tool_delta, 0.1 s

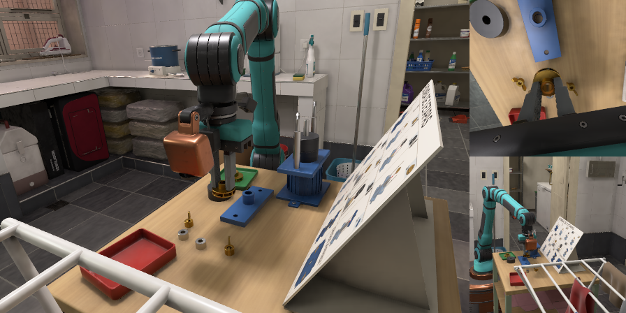R -35 265 550, 0 100 0, 88 0 -48, 20. Camera 1170, -2 36 93, 100 5 0

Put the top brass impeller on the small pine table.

R477489560500499500480
